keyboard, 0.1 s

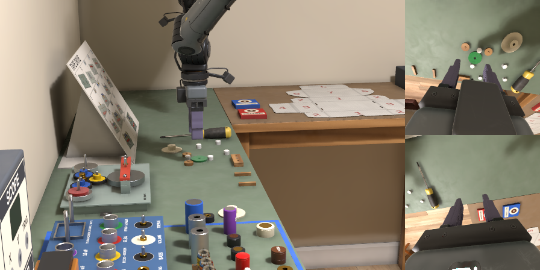R -34 344 2026, 0 100 0, -9 0 100, 46. L -24 445 1616, 0 100 0, -11 0 99, 56. Base. Camera 526, 0 27 96, 100 2 0

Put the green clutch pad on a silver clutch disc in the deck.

L> d2 f7 w2
